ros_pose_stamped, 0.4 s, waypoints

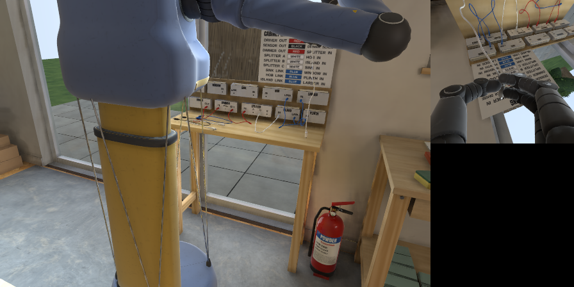R 536 -550 1333, 71 24 -66, 5 92 38, 0, tips 0 -13 160, 15 3 159, -15 12 161. Camera -963 -661 1377, 86 34 -37, 38 -93 1
pose: {position: {x: 0.5355, y: -0.5501, z: 1.3328}, orientation: {x: 0.097, y: 0.907, z: 0.170, w: 0.373}}
gripper: {position: 0.0000}
thumb: {thumb_x: 0.0000, thumb_y: -0.0130, thumb_z: 0.1601}
index: {index_x: 0.0152, index_y: 0.0027, index_z: 0.1590}
middle: {middle_x: -0.0152, middle_y: 0.0123, middle_z: 0.1614}

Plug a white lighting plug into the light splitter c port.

pose: {position: {x: 0.5392, y: -0.4818, z: 1.2537}, orientation: {x: 0.075, y: 0.934, z: 0.142, w: 0.318}}
thumb: {thumb_x: 0.0000, thumb_y: 0.0026, thumb_z: 0.1496}
index: {index_x: 0.0152, index_y: -0.0064, index_z: 0.1532}
middle: {middle_x: -0.0152, middle_y: -0.0029, middle_z: 0.1531}
